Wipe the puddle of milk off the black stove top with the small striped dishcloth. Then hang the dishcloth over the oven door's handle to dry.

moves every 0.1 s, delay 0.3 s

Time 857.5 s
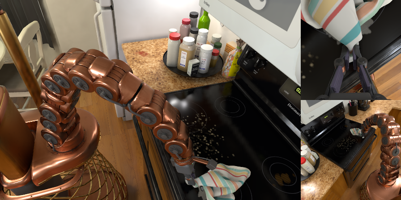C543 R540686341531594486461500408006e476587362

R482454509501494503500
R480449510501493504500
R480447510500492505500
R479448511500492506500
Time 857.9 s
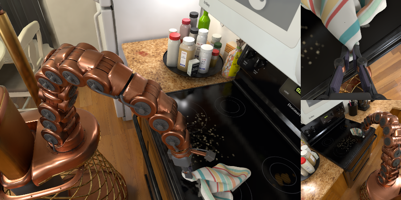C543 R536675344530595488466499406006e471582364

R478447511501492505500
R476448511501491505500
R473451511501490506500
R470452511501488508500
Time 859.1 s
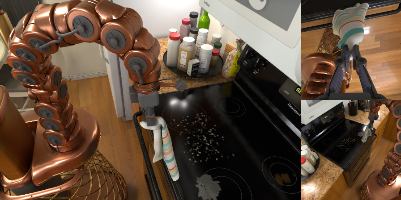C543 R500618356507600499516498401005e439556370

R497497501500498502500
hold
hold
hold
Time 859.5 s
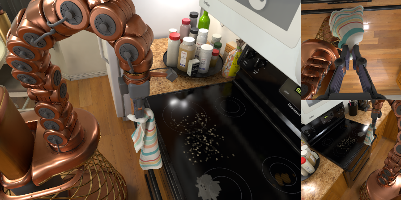C543 R493613357500600500526500404005e437553371

hold
hold
hold
hold
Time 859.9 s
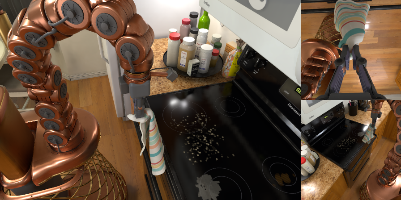C543 R493613357500600500527500404005e437553372

hold
hold
hold
hold
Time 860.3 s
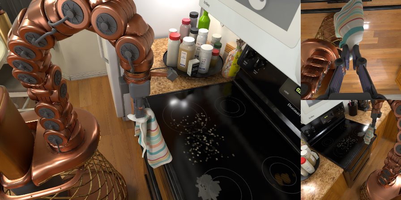C543 R493613357500600500527500404005e437553372

hold
hold
hold
hold
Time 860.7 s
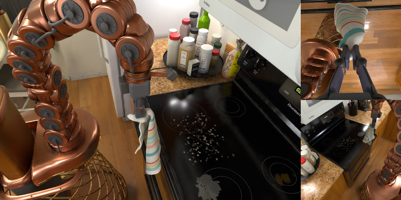C543 R493612357500600500527500404005e437553372

hold
hold
hold
hold
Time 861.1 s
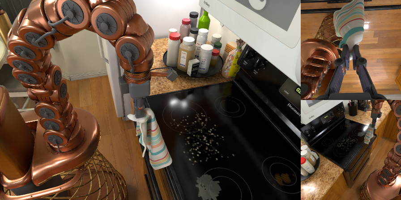C543 R493613357500600500527500404005e437553372

hold
hold
hold
hold
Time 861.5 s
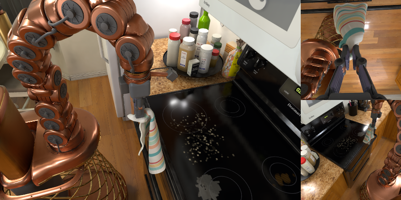C543 R493613357500600500527500404005e437553372

hold
hold
hold
hold
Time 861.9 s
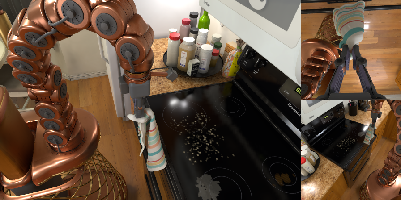C543 R493613357500600500527500404005e437553372

hold
hold
hold
hold
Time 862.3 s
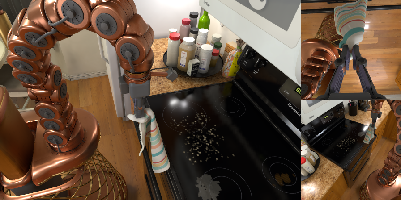C543 R493612357500600500527500404005e437553372

hold
hold
hold
hold
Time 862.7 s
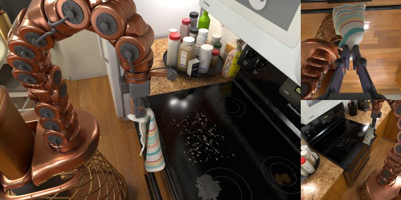C543 R493613357500600500527500404005e437553372

hold
hold
hold
hold
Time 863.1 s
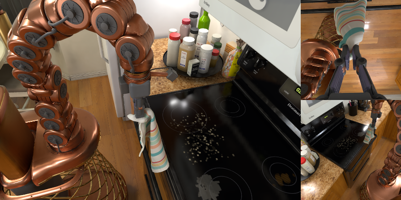C543 R493613357500600500527500404005e437553372

hold
hold
hold
hold
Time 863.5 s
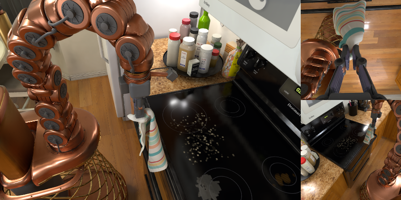C543 R493613357500600500527500404005e437553372

hold
R500511500
R500524500
R500533500
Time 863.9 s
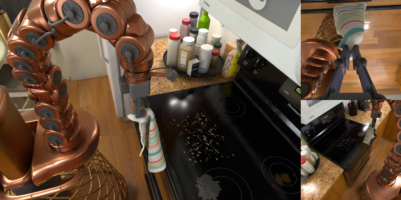C543 R493613357500600500527500404005e437553372

R502534500
R512529503
R523519506
R531510509
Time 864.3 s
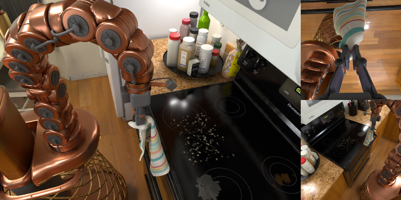C543 R493623357500600500527500404005e436555370

R533504510
R534502510
R533503510
R530509509
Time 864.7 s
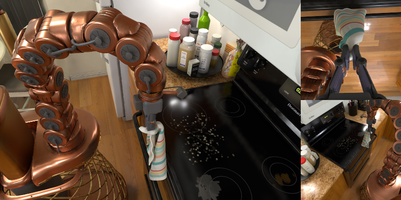C543 R503630360499600500527500404005e445559370

R526517507
R519526505
R511531503
R504536501
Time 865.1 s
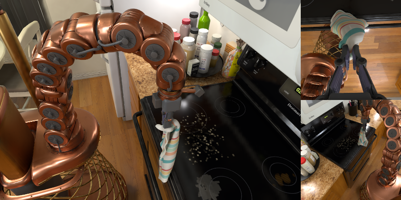C543 R516633364499600500527500404005e458562374

R498540499
R493542498
R489542497
R484542496
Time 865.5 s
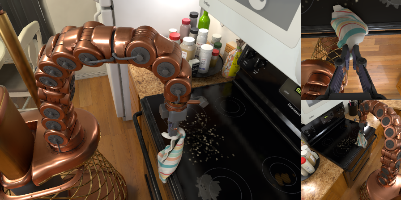C543 R520647365499600500527500404005e464567373

R481542495
R479540494
R479537494
R482530496
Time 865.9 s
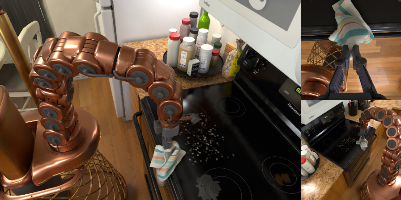C543 R515665364500600500527500404005e464573369

R488521496
R493511498
hold
hold
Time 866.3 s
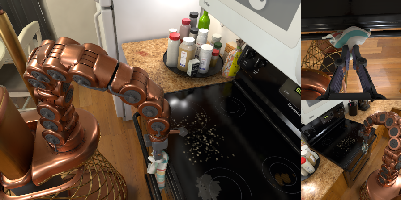C543 R507679362500600500527500404005e461578366

hold
hold
hold
hold
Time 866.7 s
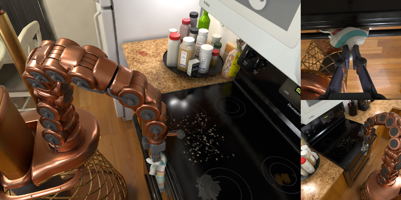C543 R506681361500600500527500404005e461579365

hold
hold
hold
hold
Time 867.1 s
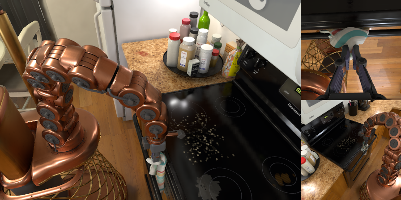C543 R506681361500600500527500404005e461579365

hold
R492507497502500498500
R482514494505500495500
R471521491508500493500
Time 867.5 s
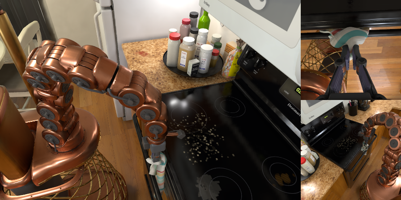C543 R506681361500600500527500404005e461579365

R467525490509500491500
R467531490509501491500
R472534491509501491500
R480538494509501492500
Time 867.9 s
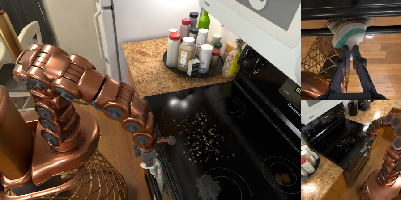C543 R498687359508599508527505404005e453581358

R487540496508501493500
R495542498506501494500
R499543499505501495500
R502543501504502495500
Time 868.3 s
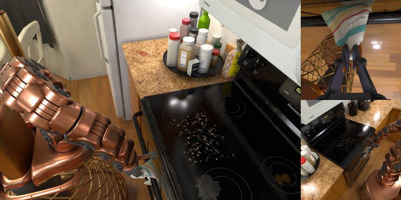C543 R488702356520596520527514405005e439592342

R504543501504502495500
R503543501504501495500
R503543500504501496500
R504542500504501496500
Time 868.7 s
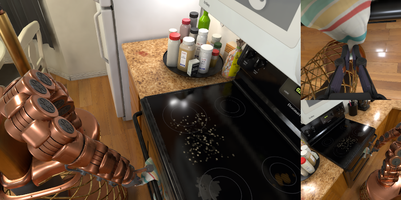C543 R488720355528592527526520405005e440608330

R503541501504501496500
R503534500503501496500
R502525500502501497500
R500514501
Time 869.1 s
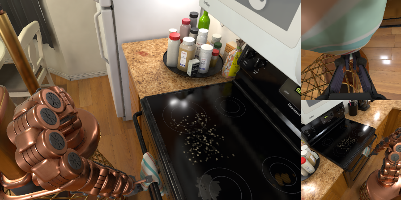C543 R489738356534588533526524407005e443628320

hold
hold
hold
hold
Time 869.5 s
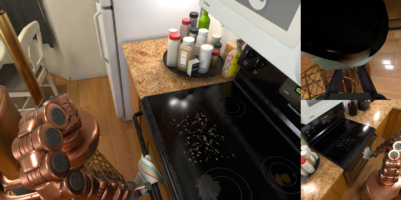C543 R490747356538586534526526407005e442641315

hold
hold
hold
hold
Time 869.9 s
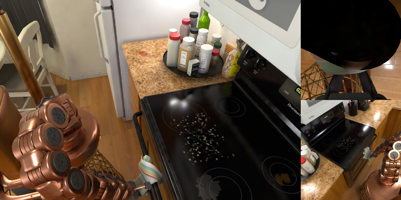C543 R490747356538586534526526407005e442641315

hold
hold
hold
hold
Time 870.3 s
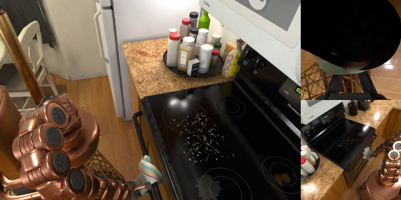C543 R490747356538586534526526407005e442641315

hold
hold
hold
hold
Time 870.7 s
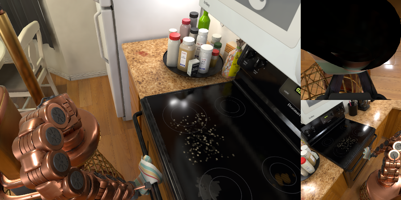C543 R490747356538586534526526407005e442641315

hold
hold
hold
R500488500499500502500
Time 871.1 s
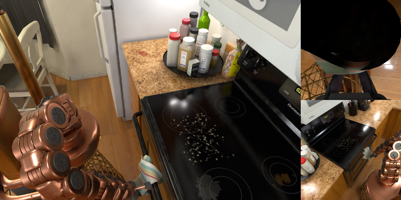C543 R490747356538586534526526407005e442641315

R499475500497499503500
R499461500496498505500
R498455500496498506500
R498450500495498507500
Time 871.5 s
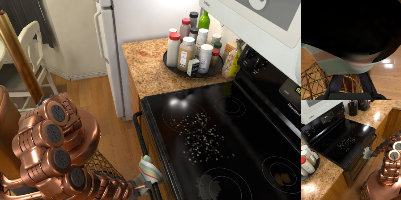C543 R490744356536587533526525407005e443639316

R500448500495498506500
R502448501495498506500
R504448501495499506500
R508448502495499506500
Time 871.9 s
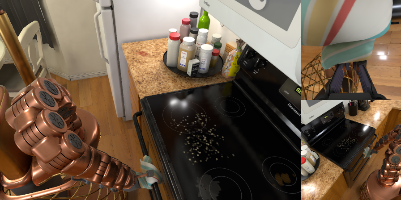C543 R489725356528592527526520406005e444617326

R511447504495499506500
R515449505495499506500
R516449505495499505500
R517449505495499505500
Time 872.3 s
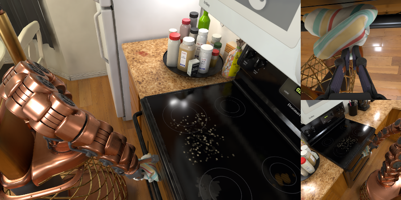C543 R491703356520596520526514405005e442597339

R518448505495500505500
R519449506496500505500
R518450506496499505500
R518449506495499505500
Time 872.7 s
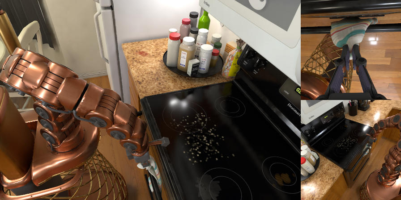C543 R497682358513598513526509404004e443582351

R518450506495499505500
R517452506495500505500
R516455505496500505500
R514464504496500504500
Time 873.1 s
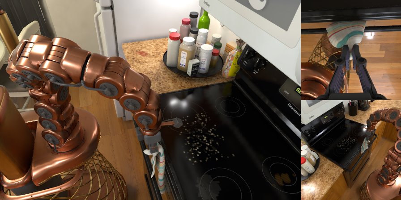C543 R504660360507600507527505404004e447572361

R510475503497499503500
R505487502
hold
hold
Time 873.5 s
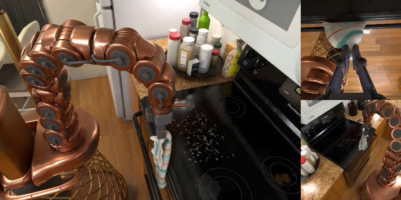C543 R510643362501600501527501404004e453564370

hold
hold
hold
hold
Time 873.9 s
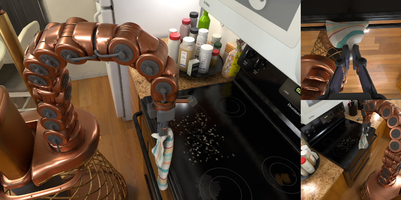C543 R511641363500600500527500404004e455564371

hold
hold
hold
hold
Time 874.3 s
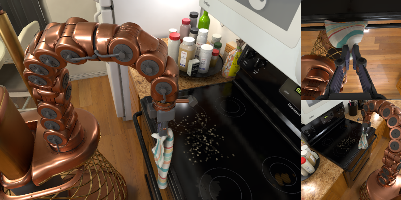C543 R511641363500600500527500404004e455564371

hold
hold
hold
hold
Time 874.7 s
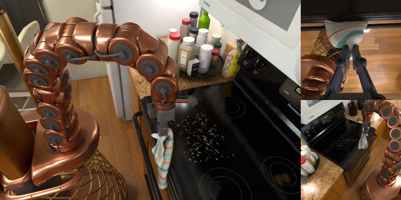C543 R511641363500600500527500404004e455564371

hold
R499508500500497500500
R498517499500494500500
R498522499500492500500
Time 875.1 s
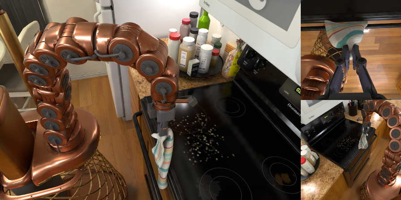C543 R511641363500600500527500404004e455564371

R501522500500493500500
R508522503499498499500
R514522504499504500500
R516522505500508500500
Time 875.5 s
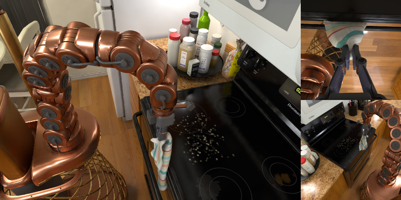C543 R511648362500600500535500406004e455566370

R516525504500508499500
R510528503
R504530501
R498531499
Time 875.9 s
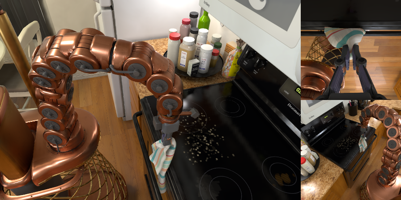C543 R516658364499600500529500404004e462570370

R492532498
R485528496
R479523494
R478518494
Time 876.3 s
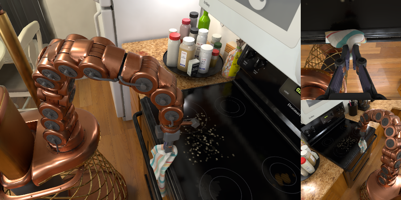C543 R517671364500600500527500404004e467575370

R481513495
R489507497
hold
hold
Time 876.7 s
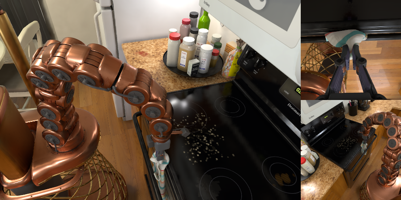C543 R509680362500600500527500404004e464579367

hold
hold
hold
hold
